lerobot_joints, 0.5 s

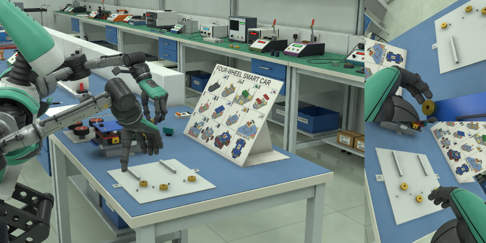R joints 98 98 -60 111 125 -82 -43, 431 -367 138, 0 0 -100, 50 87 0, 96, tips 15 -21 118, 21 114 119, 4 115 121, -12 116 117, -27 111 98. L joints 121 58 -87 112 99 -64 3, 532 114 114, -1 1 -100, -61 79 1, 28, tips 15 -26 124, 24 -69 125, 6 -68 125, -10 -42 58, -22 -41 52. Torso joints 113. Base. Camera 335 -1601 583, 17 95 -27, 98 -17 -1
{"right_j1.pos": 98.5, "right_j2.pos": 97.9, "right_j3.pos": -60.1, "right_j4.pos": 110.5, "right_j5.pos": 124.5, "right_j6.pos": -82.0, "right_j7.pos": -43.2, "right_grip.pos": 100, "right_thumb_x.pos": 15.0, "right_thumb_y.pos": -20.8, "right_thumb_z.pos": 118.2, "right_index_x.pos": 21.4, "right_index_y.pos": 114.1, "right_index_z.pos": 118.9, "right_middle_x.pos": 4.4, "right_middle_y.pos": 114.8, "right_middle_z.pos": 120.9, "right_ring_x.pos": -12.4, "right_ring_y.pos": 115.5, "right_ring_z.pos": 116.6, "right_little_x.pos": -27.4, "right_little_y.pos": 110.7, "right_little_z.pos": 97.8, "left_j1.pos": 120.6, "left_j2.pos": 57.7, "left_j3.pos": -87.2, "left_j4.pos": 111.9, "left_j5.pos": 99.4, "left_j6.pos": -63.6, "left_j7.pos": 3.2, "left_grip.pos": 29, "left_thumb_x.pos": 15.0, "left_thumb_y.pos": -25.5, "left_thumb_z.pos": 124.2, "left_index_x.pos": 23.7, "left_index_y.pos": -68.7, "left_index_z.pos": 125.2, "left_middle_x.pos": 5.8, "left_middle_y.pos": -68.2, "left_middle_z.pos": 124.8, "left_ring_x.pos": -10.3, "left_ring_y.pos": -42.1, "left_ring_z.pos": 57.6, "left_little_x.pos": -22.2, "left_little_y.pos": -40.6, "left_little_z.pos": 52.2, "t1.pos": 113.2, "forward.pos": 0.0, "left.pos": 0.0, "turn_left.pos": 0.0}

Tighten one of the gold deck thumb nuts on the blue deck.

{"right_j1.pos": 98.5, "right_j2.pos": 97.9, "right_j3.pos": -60.1, "right_j4.pos": 110.5, "right_j5.pos": 124.5, "right_j6.pos": -82.0, "right_j7.pos": -43.3, "right_grip.pos": 100, "right_thumb_x.pos": 15.5, "right_thumb_y.pos": -20.2, "right_thumb_z.pos": 118.0, "right_index_x.pos": 20.7, "right_index_y.pos": 114.3, "right_index_z.pos": 119.3, "right_middle_x.pos": 4.5, "right_middle_y.pos": 115.0, "right_middle_z.pos": 120.9, "right_ring_x.pos": -12.3, "right_ring_y.pos": 115.5, "right_ring_z.pos": 117.1, "right_little_x.pos": -27.8, "right_little_y.pos": 112.8, "right_little_z.pos": 96.0, "left_j1.pos": 130.4, "left_j2.pos": 45.8, "left_j3.pos": -95.3, "left_j4.pos": 119.4, "left_j5.pos": 72.5, "left_j6.pos": -89.0, "left_j7.pos": 85.1, "left_grip.pos": 30, "left_thumb_x.pos": 15.0, "left_thumb_y.pos": -24.5, "left_thumb_z.pos": 124.2, "left_index_x.pos": 23.7, "left_index_y.pos": -68.8, "left_index_z.pos": 125.2, "left_middle_x.pos": 5.7, "left_middle_y.pos": -68.4, "left_middle_z.pos": 124.9, "left_ring_x.pos": -10.1, "left_ring_y.pos": -40.8, "left_ring_z.pos": 64.8, "left_little_x.pos": -21.5, "left_little_y.pos": -39.3, "left_little_z.pos": 58.2, "t1.pos": 113.2, "forward.pos": 0.0, "left.pos": 0.0, "turn_left.pos": 0.0}
